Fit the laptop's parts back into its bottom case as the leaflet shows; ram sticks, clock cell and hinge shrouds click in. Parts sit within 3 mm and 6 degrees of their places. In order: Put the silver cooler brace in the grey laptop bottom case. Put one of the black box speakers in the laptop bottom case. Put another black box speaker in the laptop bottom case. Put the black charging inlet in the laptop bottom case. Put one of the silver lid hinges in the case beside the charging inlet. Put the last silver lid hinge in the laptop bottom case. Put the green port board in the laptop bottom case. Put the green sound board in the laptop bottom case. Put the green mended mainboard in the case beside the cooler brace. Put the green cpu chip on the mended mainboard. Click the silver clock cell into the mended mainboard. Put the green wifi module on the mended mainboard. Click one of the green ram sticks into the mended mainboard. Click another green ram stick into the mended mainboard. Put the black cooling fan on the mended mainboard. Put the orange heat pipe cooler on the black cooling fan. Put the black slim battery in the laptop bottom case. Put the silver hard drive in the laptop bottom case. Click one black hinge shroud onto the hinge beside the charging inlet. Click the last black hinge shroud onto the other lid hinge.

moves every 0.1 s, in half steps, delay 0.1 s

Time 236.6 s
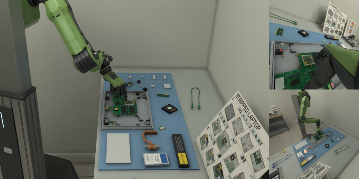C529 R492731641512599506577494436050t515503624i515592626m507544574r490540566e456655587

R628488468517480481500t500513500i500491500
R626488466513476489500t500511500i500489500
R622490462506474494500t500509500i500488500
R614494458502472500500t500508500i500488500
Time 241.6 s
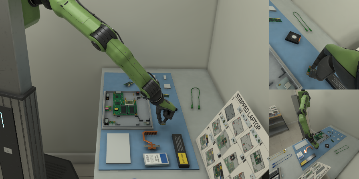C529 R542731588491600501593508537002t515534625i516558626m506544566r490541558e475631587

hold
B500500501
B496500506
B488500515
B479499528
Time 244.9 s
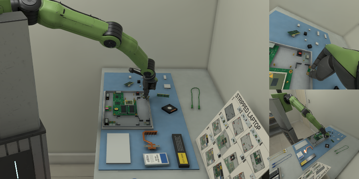C529 R525730647493600494534508594002t515534625i516558626m506545564r490542557e481629596

R498450498e502452502
R498446498e502448502
R498450500e500452500
R498464500e498462498
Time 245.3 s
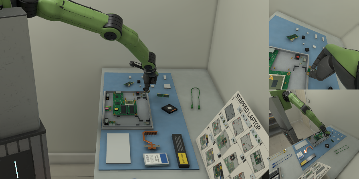C529 R526720647493600494534509594002t515534625i516558626m506545564r490542557e481619596

R498480500e498480496
hold
R500500500
hold
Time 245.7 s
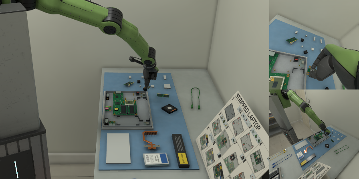C529 R525716647493600494534508594002t515534625i516558626m506545564r490542557e481616596

hold
R478510503500492500500
R456520508498482500500
R433530511498474500500
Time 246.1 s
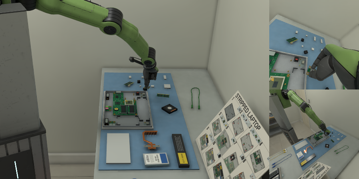C529 R522718648493600494531508595002t515534625i516558626m506545564r490542557e481616595

R419534512500468500500
R409536512502468500500
R407534511502472502500
R408530508504478504500
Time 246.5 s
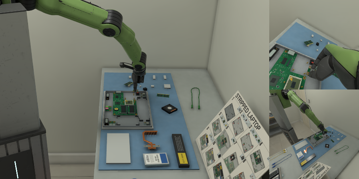C529 R505725650495600493510508599002t515534625i516558626m506545564r490542557e480619594

R412528506504482504500
R432520505504486504500
R452512502504492504500
R472506501502496502500
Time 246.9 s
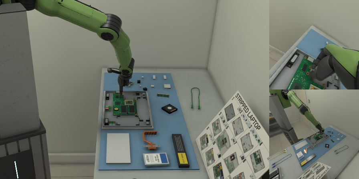C529 R490730651494600495498505600002t515534625i516558626m506545564r490542557e479622591

R486504501502498502500
hold
hold
hold
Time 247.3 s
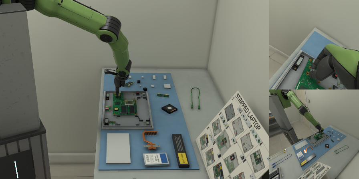C529 R486731651492600496496504600002t515534625i516558626m506545564r490542557e479623591

hold
R500504504502500498500
R498510508504500496500
R498514510506500496500
R500514510506500498500
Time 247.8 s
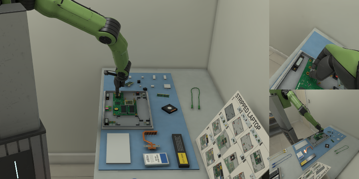C529 R486733653494600499496501600002t515534625i516558626m506545564r490542557e478626590

R500514508506502498500
R498514504504500498500
R498512500502500498500
R500508500502500498500
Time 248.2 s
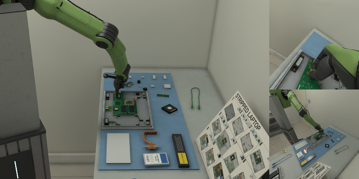C529 R486736654495600502496498600002t515534625i516558626m506545564r490542557e475630589

R500504500
hold
hold
R500502500t501508497i501493497m500499501r500500501
Rt501504498i501497498m500500502r500499504
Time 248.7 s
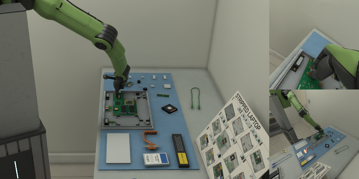C529 R486736654496600502496497600002t515534625i516558626m506545564r490542557e475631589

Rt500499499i500502499m500500505r500498507
Rt500498500i499503500m500499508r500498507
Rt500497500i499503500r500499505
Rt500497501m500499504
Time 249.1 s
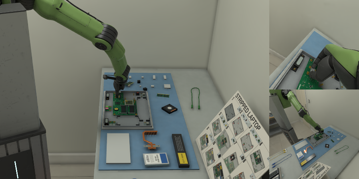C529 R486736654496600502496497600004t515533624i516560625m506544571r490540564e475631589

R500496500m500500502
R500490500498500502500
R502482500496500502500
R504476500496498504500t500501500
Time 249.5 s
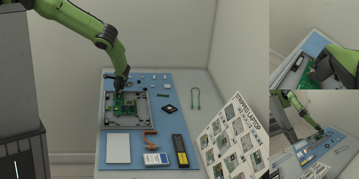C529 R486735654495600501496498600007t515531625i515562625m507543574r490540566e476628589

R504478502496498504500
hold
R500496500
hold
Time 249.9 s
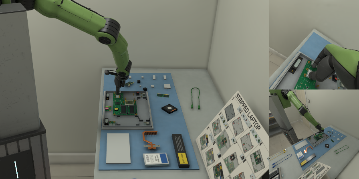C529 R487732654493600499496501600006t515532625i515562625m507543574r490540566e478625591

hold
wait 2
B502500495
B504500485
B508500474
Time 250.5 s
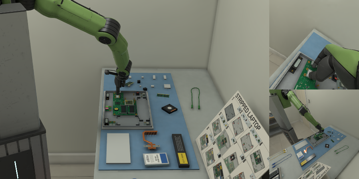C529 R487732653493600499496501600006t515532625i515562625m507543574r490540566e478625591

R500500498 B511500464
B514499455
B516499445
R502500500 B519499438
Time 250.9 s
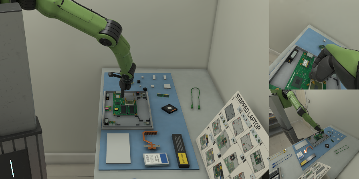C529 R497732643493600500508501600006t515532625i515562625m507543574r490540566e481625581

R502500498 B521499432
B523499427
B524498422
B525498419
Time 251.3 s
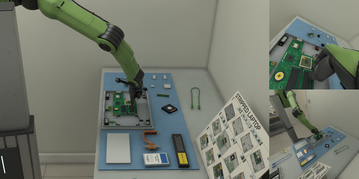C529 R509732627493600501525501597006t515532625i515562625m507543574r490540566e482625570

B525498419
B524498420
B524498421
B523498424
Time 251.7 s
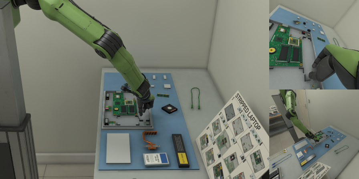C529 R521732599494600503550501586006t515532625i515562625m507543574r490540566e479625549

B522498429
B520498435
B518499442
B515499450
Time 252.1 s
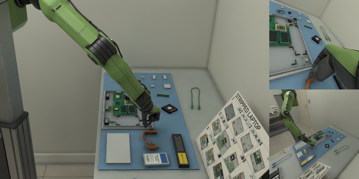C529 R525732576494600504567501574006t515532625i515562625m507543574r490540566e474625536

R500500502 B512499458
B509499468
B506499479
R498498502 B503499489
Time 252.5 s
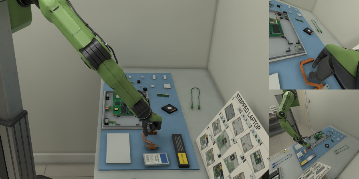C529 R525732563495600505575501566006t515532625i515562625m507543574r490540566e470625531

hold
hold
R501498512498488494500t500499500i500501500
R503498526499474488500t500490500i500510500
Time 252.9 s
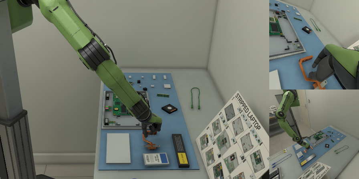C529 R525732562495600504575501566006t515532625i515562625m507543574r490540566e470625530

R506498540497460480500t500484500i500516500
R508496548495452474500
R507494554496448468500
R505494558496446464500
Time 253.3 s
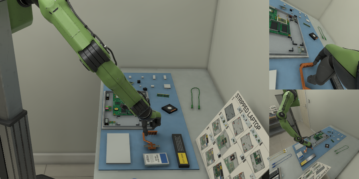C529 R527731571511599503552492585028t515517625i515577625m506544574r490540566e470628532

R505496558496446460500
R507496560498450458500
R507496562498452456500
R505496564498456454500
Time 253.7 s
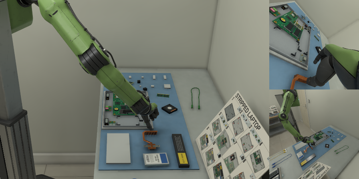C529 R529730584537592510513484598030t515516625i515578625m506544574r490540566e469634536

R503500566498460452500
R501502568498464452500
R498502572498468450500
R498502578496472450500
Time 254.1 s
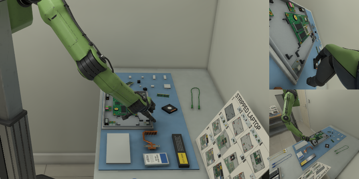C529 R530729598562575523479487597030t515516625i515578625m506544574r490540566e465642541

R498504586494476450500
R495504594494480450500
R491504608494486454500
R486506621492492460500
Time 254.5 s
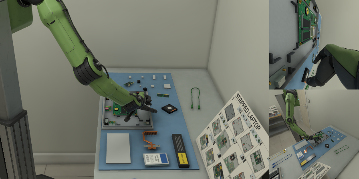C529 R530729615579552532463499593030t515516625i515578625m506544574r490540566e461650548

R482506631491502474500
R477504637492510490500
R471502641496518510500
R467502641499526528500
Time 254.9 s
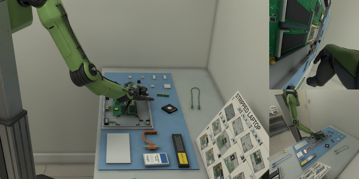C529 R527730642588537530464511593030t515516625i515578625m506544574r490540566e455661565

R466500628502532542500
R464498612504536550500
R463498594505538552500
R464500580505540552500
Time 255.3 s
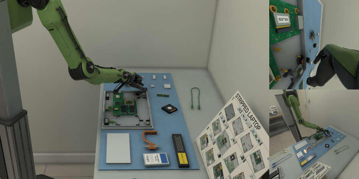C529 R520731668579560511483504598030t515516625i515578625m506544574r490540566e450666586

R465500570505542552500
R465500564503544552500
R463498558504544550500
R463496556502544548500
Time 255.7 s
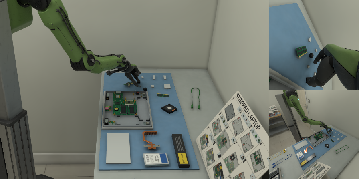C529 R511732684547588491517500599030t515516625i515578625m506544574r490540566e450662608

R464494548498544544500
R466494540496542540500
R470494531497532530500
R479494521497522520500
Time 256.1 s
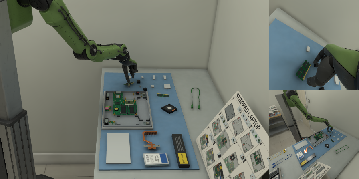C529 R503731692517597481542510590030t515516625i515578625m506544574r490540566e451657620

R488496509499512512500
R494498504500506504500
R498500502500502502500
hold
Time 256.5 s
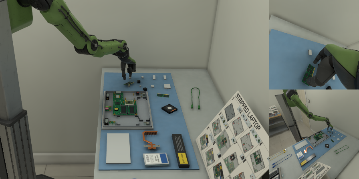C529 R499731695505598479551516585030t515516625i515578625m506544574r490540566e451654625

hold
hold
hold
hold
R500510498
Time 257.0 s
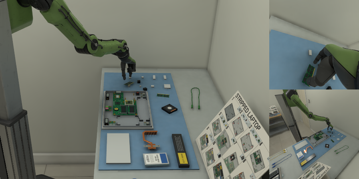C529 R499731695505598479551516585030t515516625i515578625m506544574r490540566e451654625

R500522496502500498500
R500528496
R500530498500500500500
R500524500
